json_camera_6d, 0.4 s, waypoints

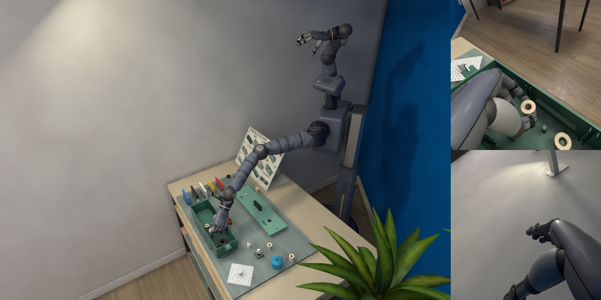R 461 -580 1565, -55 51 66, -84 -35 -42, 96, tips 15 -12 123, 21 106 124, 4 106 125, -13 107 122, -28 104 102. L -73 437 1475, -41 76 50, 4 -53 85, 9, tips 15 -32 124, 16 -65 125, 7 -45 62, -10 -42 56, -22 -42 51. Base. Camera 1219, -10 -84 -53
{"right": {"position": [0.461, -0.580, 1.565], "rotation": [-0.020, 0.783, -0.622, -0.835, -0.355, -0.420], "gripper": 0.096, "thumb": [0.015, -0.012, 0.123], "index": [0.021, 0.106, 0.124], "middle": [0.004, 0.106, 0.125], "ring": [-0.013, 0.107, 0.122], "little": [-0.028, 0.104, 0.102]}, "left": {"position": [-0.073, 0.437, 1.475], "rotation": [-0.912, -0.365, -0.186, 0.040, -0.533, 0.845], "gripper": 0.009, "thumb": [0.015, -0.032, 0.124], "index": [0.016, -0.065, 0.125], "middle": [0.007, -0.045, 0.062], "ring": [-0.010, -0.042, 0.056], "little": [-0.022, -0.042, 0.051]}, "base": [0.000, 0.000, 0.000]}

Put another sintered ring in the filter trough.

{"right": {"position": [0.461, -0.580, 1.565], "rotation": [-0.020, 0.783, -0.622, -0.835, -0.355, -0.420], "gripper": 0.096, "thumb": [0.015, -0.012, 0.123], "index": [0.021, 0.106, 0.124], "middle": [0.004, 0.106, 0.125], "ring": [-0.013, 0.107, 0.122], "little": [-0.028, 0.104, 0.102]}, "left": {"position": [-0.071, 0.456, 1.487], "rotation": [-0.912, -0.364, -0.187, 0.040, -0.533, 0.845], "gripper": 0.000, "thumb": [0.016, -0.043, 0.120], "index": [0.017, -0.054, 0.122], "middle": [0.007, -0.045, 0.062], "ring": [-0.011, -0.042, 0.056], "little": [-0.022, -0.042, 0.050]}, "base": [0.000, 0.000, 0.000]}
